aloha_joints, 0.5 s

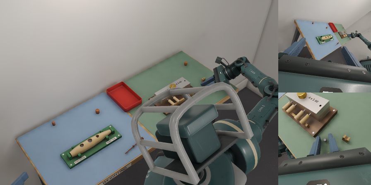R joints 61 84 -78 57 -31 71 -95, 447 -567 21, 49 59 -64, 76 -64 0, 24. L joints 10 54 40 109 -68 93 -6, 389 376 247, 54 -76 -38, -63 -65 41, 110. Torso joints 265. Base. Camera -238 386 1087, 56 -45 -70, -63 -78 0
[0.168, 0.945, 0.705, 1.906, -1.178, 1.622, -0.108, 1.00, 1.064, 1.458, -1.365, 0.990, -0.535, 1.236, -1.655, 0.21, 0.265, 0.000, 0.000, 0.000]

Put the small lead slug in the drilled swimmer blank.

[0.167, 0.945, 0.705, 1.906, -1.178, 1.622, -0.108, 1.00, 1.062, 1.460, -1.366, 0.992, -0.532, 1.234, -1.656, 0.00, 0.265, 0.000, 0.000, 0.000]
